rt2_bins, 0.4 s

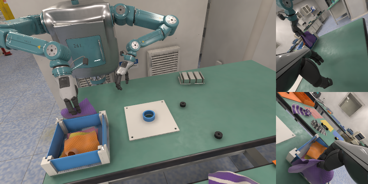R 623 -7 128, -1 0 -100, 100 8 -1, 0, tips 12 38 125, 21 49 125, 5 51 127. L 347 185 38, 5 -6 -100, -77 63 -8, 61, tips 15 -9 125, 21 -85 125, 4 -85 125. Base. Camera 1102 175 503, -81 10 -57, 18 98 -8

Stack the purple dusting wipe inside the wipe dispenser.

0 146 129 123 127 130 128 255 128 128 128 128 128 128 128 128 128 128 128 128 128 128 128 93 128 128 128 128 128 128 128 128 128 128 128 128
